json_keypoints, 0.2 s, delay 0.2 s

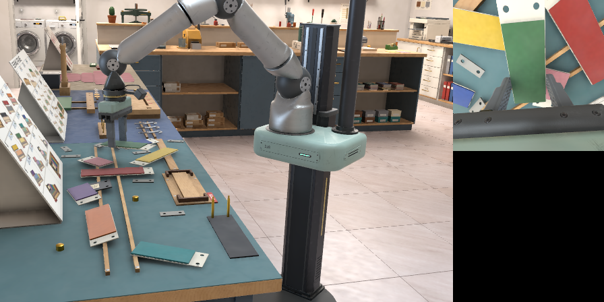R 556 -280 69, -3 2 -100, 95 32 -2, 54. Camera 1545 837 471, -78 -57 -28, -60 80 4
{"arm": {"points": [559.6, -282.4, 188.9, 520.8, -292.5, 69.8, 591.0, -268.5, 68.0]}}

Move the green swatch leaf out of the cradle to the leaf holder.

{"arm": {"points": [529.2, -368.8, 165.8, 494.1, -374.6, 45.9, 563.7, -364.5, 45.7]}}
